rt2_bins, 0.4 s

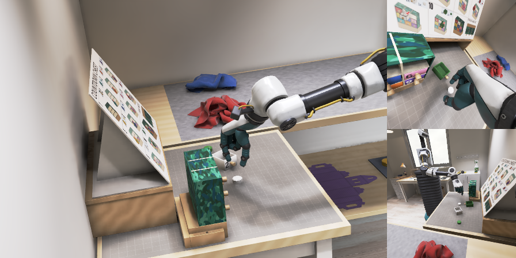R 376 -703 100, 9 3 -100, 22 -98 -1, 21, tips 15 22 124, 15 72 125, 6 43 74, -10 40 66, -21 39 60. Base. Camera 1087 416 772, -43 -81 -40, -85 51 -11

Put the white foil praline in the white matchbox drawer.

0 110 98 114 124 143 164 197 128 128 128 128 128 128 128 128 128 128 128 128 128 128 128 128 128 128
